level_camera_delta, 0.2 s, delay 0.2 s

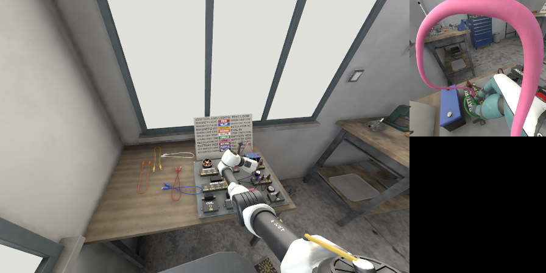R 303 673 578, 35 72 60, 86 0 -50, 0, tips 13 35 126, 16 57 127, 7 45 63, -10 43 56, -22 41 51. Base. Camera 740, 0 62 78, 100 -1 0

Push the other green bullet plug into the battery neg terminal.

R499505497499500500499t504528489i505473488m500500500r500500500l500501501 B500500500
